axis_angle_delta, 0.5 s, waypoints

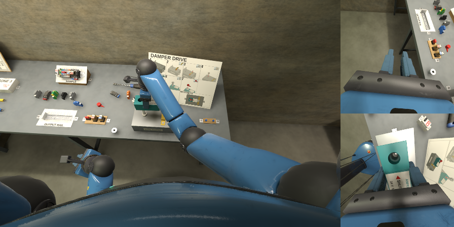R 536 94 223, 1 12 -99, 100 -10 -1, 56. L 260 376 205, 26 72 -64, 94 -34 0, 22. Base. Camera 96 -4 881, 49 -2 -87, -4 -100 0

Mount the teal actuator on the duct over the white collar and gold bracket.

right position: 0.0 -0.1 -1.5; rotation: 0.86 -0.01 -0.51 1.0; gripper: 4.6
left position: 0.0 0.1 0.0
